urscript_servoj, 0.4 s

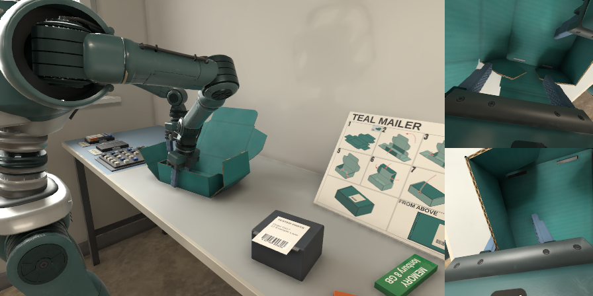R joints 82 9 -121 82 95 -43 -29, 418 33 17, -5 26 -97, 98 18 0, 49. L joints 87 28 -112 85 89 -66 -21, 497 137 87, 1 -1 -100, -98 -20 -1, 100. Torso joints 480. Base. Camera -92 -775 422, 63 72 -29, 75 -66 -2
servoj([1.4326, 0.1498, -2.1199, 1.4335, 1.6548, -0.7564, -0.5104]) # right
rq_move(142) # right
servoj([1.5183, 0.4937, -1.9518, 1.4797, 1.5583, -1.1501, -0.3682]) # left
rq_move(22) # left
set_torso([0.480])
set_base([0.000, 0.000, 0.0000])

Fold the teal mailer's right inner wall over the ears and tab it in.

servoj([1.3948, 0.1369, -2.1109, 1.3740, 1.6927, -0.7725, -0.5718]) # right
rq_move(140) # right
servoj([1.5103, 0.5091, -1.9587, 1.5515, 1.5904, -1.1638, -0.3292]) # left
rq_move(24) # left
set_torso([0.478])
set_base([0.000, 0.000, -0.0001])
